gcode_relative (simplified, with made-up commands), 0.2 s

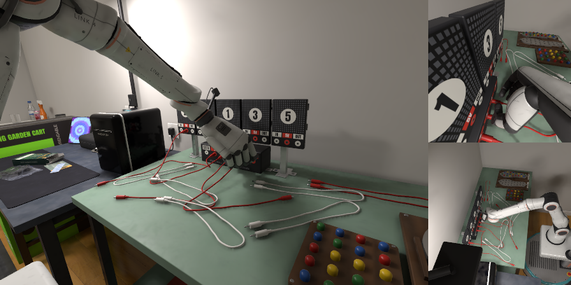R 727 -43 828, 50 11 -86, -8 -98 -18, 8, tips 24 46 155, 25 88 157, 9 62 105, -14 57 93, -30 55 84. Base. Camera 125 -385 1097, 77 58 -28, 59 -81 -6

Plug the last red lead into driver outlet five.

G91 G1 X-24.8 Y-0.1 Z9.2 A0.0 B0.0 C0.0 S7.4
